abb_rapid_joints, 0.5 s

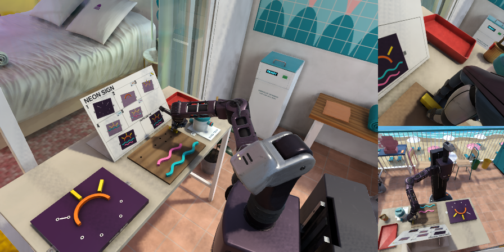R joints 102 77 -121 81 61 -68 118, 458 -560 26, 25 9 -96, -13 -98 -12, 7, tips 14 23 105, 17 44 105, 5 41 101, -7 27 56, -16 28 52. Torso joints 626. Base. Camera 139 314 812, 21 -74 -64, -94 -33 8
MoveAbsJ [101.5,76.8,-121.3,81.0,61.1,-68.1,118.0], vmax, fine, tool0;
g_MoveTo 7.5;
Set_thumb [14.0,22.8,104.9];
Set_index [16.8,44.2,104.7];
Set_middle [4.6,41.5,101.5];
Set_ring [-7.3,27.1,56.4];
Set_little [-16.4,28.3,52.5];
Set_torso [625.6];
Set_base [0.0,0.0,0.0];

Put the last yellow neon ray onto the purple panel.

MoveAbsJ [107.9,77.6,-115.7,89.5,60.9,-79.5,115.0], vmax, fine, tool0;
g_MoveTo 0.0;
Set_thumb [15.0,36.5,101.5];
Set_index [16.6,38.6,102.5];
Set_middle [4.2,34.4,97.3];
Set_ring [-8.0,27.5,57.2];
Set_little [-15.7,28.5,52.3];
